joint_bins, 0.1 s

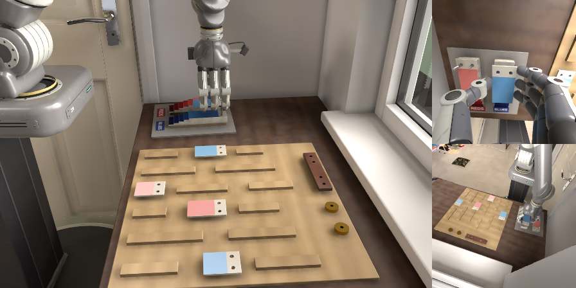R joints 4 26 31 118 -32 49 109, 488 180 85, 0 0 -100, 14 -99 0, 46, tips 0 -36 176, 30 34 178, 0 33 178, -30 33 178. Torso joints 652. Camera 549 -877 548, -5 86 -50, 100 4 -2

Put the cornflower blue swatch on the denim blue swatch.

127 129 127 128 128 126 129 53 128 128 128 128 128 128 128 128 128 128 128 128 128
